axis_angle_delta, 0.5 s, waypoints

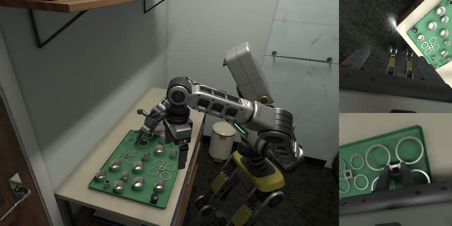R 485 -389 50, 41 -29 -87, -58 -82 0, 25. L 495 176 402, 0 0 -100, 0 -100 0, 110. Base. Camera 706 674 869, -30 -80 -52, -94 33 5

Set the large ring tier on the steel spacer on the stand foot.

right position: -9.7 -9.0 14.6; rotation: -0.10 -0.10 0.99 0.5; gripper: 1.4
left position: 0.0 0.0 0.0
base: 0.0 0.0 0.0
